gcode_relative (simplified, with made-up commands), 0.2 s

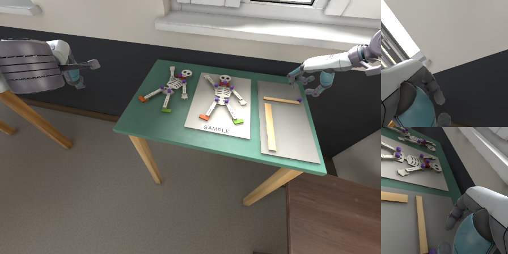R 748 -424 48, 0 1 -100, 69 73 1, 13, tips 25 35 133, 26 82 135, 9 54 92. L 688 381 149, 36 22 -91, -79 -45 -42, 8, tips 25 -38 133, 26 -79 136, 9 -54 93. Base. Camera 252 1 472, 59 1 -81, 2 -100 0

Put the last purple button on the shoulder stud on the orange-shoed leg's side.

T1 G91 G1 X-1.3 Y-18.0 Z-13.3 A0.0 B0.2 C-1.2 S12.6
T2 G91 G1 X0.0 Y0.0 Z0.0 A0.0 B0.0 C0.0 S8.7
